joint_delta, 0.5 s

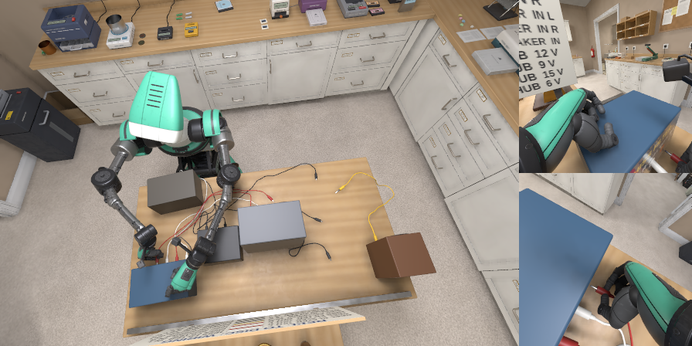R joints 126 13 -100 59 85 -98 135, 697 -88 30, 21 30 -93, 6 -95 -29, 0, tips 17 35 106, 19 57 108, 6 45 62, -10 44 56, -23 42 51. L joints 110 13 -63 37 101 -48 3, 809 14 126, 10 -65 -75, -91 25 -33, 11, tips 22 -29 104, 18 -67 108, 6 -43 75, -10 -40 66, -21 -39 60. Torso joints 101. Base. Camera 845 411 1110, -43 0 -90, 10 99 -5

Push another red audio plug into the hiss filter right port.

R494476501450496504474499t501512494i503488492m500500500r500500500l500500500 L486506495522493520508511t498511501i500500500m500500500r500500500l499500500 B500500500
